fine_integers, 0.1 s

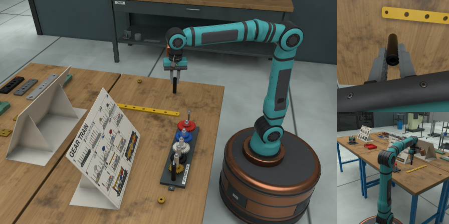R 612 184 1035, 1 -1 -100, 97 23 1, 18. Base. Camera 450 1477 1818, 12 -79 -60, -99 -15 0
61233,18431,103543,19401,24586,6,1828,0,0,0

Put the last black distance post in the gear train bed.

56857,25064,104538,20672,23654,42,832,6,7,-3
